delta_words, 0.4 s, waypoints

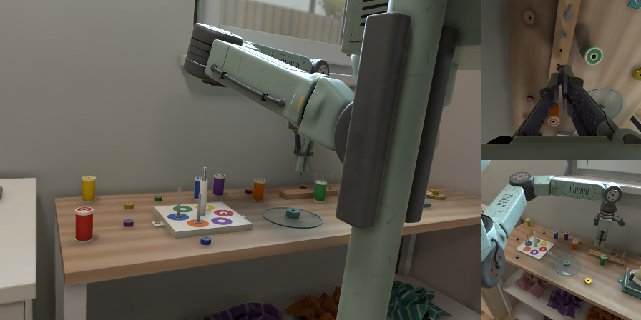R 179 189 1009, 0 100 0, 62 0 -79, 3. Base. Camera 280, 2 18 98, 100 -9 0

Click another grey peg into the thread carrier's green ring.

R left 129 up 34 near 100 tipnear 1 ccw 4 close 3 B500500500
